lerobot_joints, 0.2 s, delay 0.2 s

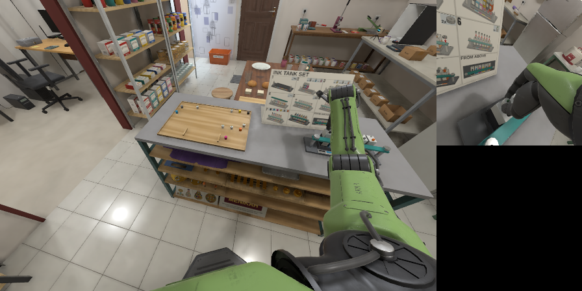R joints 47 47 57 -88 52, 531 -657 123, 1 -4 -100, 12 -99 4, 2, tips 16 35 124, 18 59 125, 7 45 63, -10 43 56. Torso joints 691. Base. Camera 127 -17 584, 65 -14 -75, -21 -98 0
{"j1.pos": 46.8, "j2.pos": 46.7, "j3.pos": 57.0, "j4.pos": -87.6, "j5.pos": 52.4, "grip.pos": 2, "thumb_x.pos": 15.6, "thumb_y.pos": 34.7, "thumb_z.pos": 123.9, "index_x.pos": 18.0, "index_y.pos": 59.2, "index_z.pos": 125.2, "middle_x.pos": 6.8, "middle_y.pos": 44.8, "middle_z.pos": 63.0, "ring_x.pos": -9.9, "ring_y.pos": 42.9, "ring_z.pos": 56.0, "t1.pos": 691.1, "forward.pos": 0.0, "left.pos": 0.0, "turn_left.pos": 0.0}

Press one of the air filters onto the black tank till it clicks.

{"j1.pos": 44.9, "j2.pos": 46.4, "j3.pos": 56.5, "j4.pos": -85.0, "j5.pos": 53.4, "grip.pos": 0, "thumb_x.pos": 20.4, "thumb_y.pos": 63.0, "thumb_z.pos": 111.3, "index_x.pos": 20.7, "index_y.pos": 31.6, "index_z.pos": 111.2, "middle_x.pos": 6.8, "middle_y.pos": 44.8, "middle_z.pos": 62.6, "ring_x.pos": -9.9, "ring_y.pos": 43.0, "ring_z.pos": 55.9, "t1.pos": 690.9, "forward.pos": 0.0, "left.pos": 0.0, "turn_left.pos": 0.0}
